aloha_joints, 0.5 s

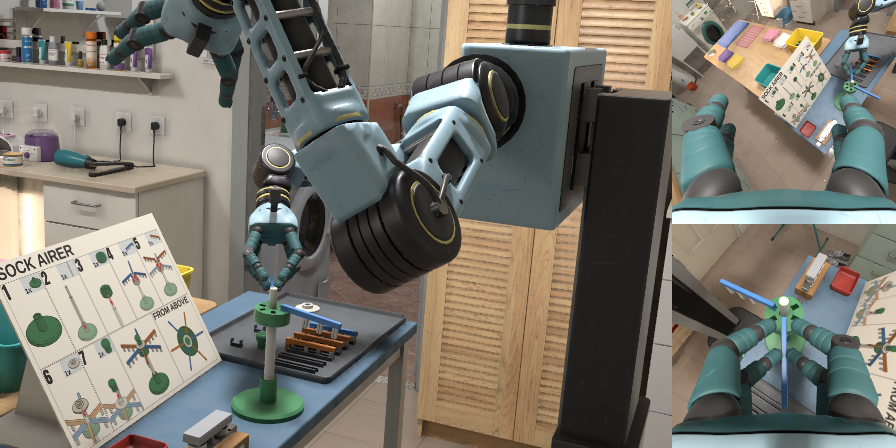R joints 52 25 -64 79 98 -79 12, 432 11 206, -35 60 -72, 86 51 0, 14, tips 19 -15 131, 19 15 131, -19 9 129, -19 -9 129. L joints -21 64 75 123 112 -92 54, 367 380 563, 68 -47 -56, -71 -62 -33, 112, tips 19 66 131, 19 -66 131, -19 -66 131, -19 66 131. Torso joints 862. Base. Camera -215 1207 614, 40 -89 -22, -91 -42 5
[-0.360, 1.109, 1.301, 2.152, 1.947, -1.601, 0.950, 1.00, 0.019, 0.066, 0.131, 0.019, -0.066, 0.131, -0.019, -0.066, 0.131, -0.019, 0.066, 0.131, 0.905, 0.429, -1.120, 1.385, 1.707, -1.379, 0.202, 0.13, 0.019, -0.015, 0.131, 0.019, 0.015, 0.131, -0.019, 0.009, 0.129, -0.019, -0.009, 0.129, 0.862, 0.000, 0.000, 0.000]

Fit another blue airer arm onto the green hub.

[-0.360, 1.109, 1.301, 2.152, 1.948, -1.601, 0.950, 1.00, 0.019, 0.066, 0.131, 0.019, -0.066, 0.131, -0.019, -0.066, 0.131, -0.019, 0.066, 0.131, 0.895, 0.421, -1.124, 1.364, 1.700, -1.370, 0.184, 0.13, 0.019, -0.016, 0.131, 0.019, 0.015, 0.131, -0.019, -0.003, 0.124, -0.019, 0.002, 0.124, 0.862, 0.000, 0.000, 0.000]
